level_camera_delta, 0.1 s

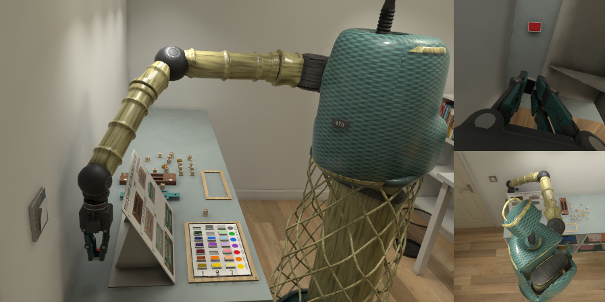R -313 703 888, -1 100 1, 100 1 9, 18. Base. Camera 799, 3 37 93, 100 -9 0

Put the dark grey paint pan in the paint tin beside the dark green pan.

R502493500499495499482 B500500500
